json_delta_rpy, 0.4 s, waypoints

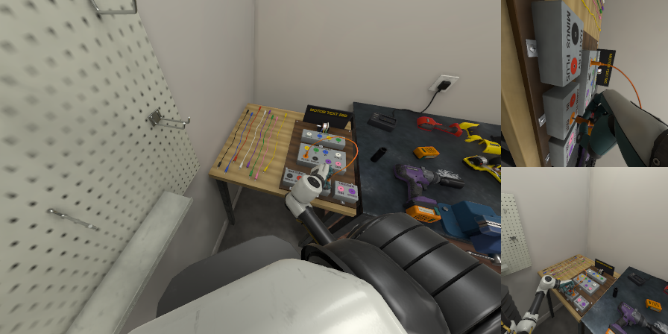R 275 -470 70, -30 -75 -59, 93 -37 0, 0, tips 18 35 106, 19 56 108, 6 45 63, -10 43 56, -22 42 51. Base. Head -22 53. Camera 59 -31 666, 55 -22 -81, -37 -93 0

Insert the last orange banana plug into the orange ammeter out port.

{"arm": {"position": {"x": -1.1, "y": 0.3, "z": -8.6}, "rotation": {"roll": 0.2, "pitch": 0.3, "yaw": -4.9}, "thumb": {"thumb_x": 3.6, "thumb_y": 22.1, "thumb_z": -15.0}, "index": {"index_x": 4.2, "index_y": -19.9, "index_z": -15.0}, "middle": {"middle_x": 0.0, "middle_y": 0.0, "middle_z": 0.1}, "ring": {"ring_x": -0.1, "ring_y": 0.1, "ring_z": -0.2}, "little": {"little_x": -0.1, "little_y": -0.1, "little_z": 0.4}}, "base": {"forward": 0.1, "left": -0.1, "turn_left": 0.0}}
